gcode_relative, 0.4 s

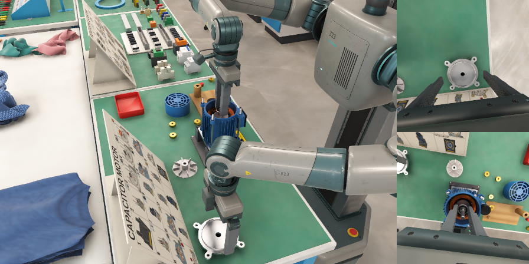R 540 1 993, 1 0 -100, 0 -100 0, 31. L 673 336 878, 1 0 -100, 0 100 0, 123. Base. Camera 878 769 1621, -24 -71 -66, -95 32 0

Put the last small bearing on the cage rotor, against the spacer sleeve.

T1 G91 G1 X-0.9 Y-0.1 Z0.7 A0.0 B0.0 C0.0 S44.0
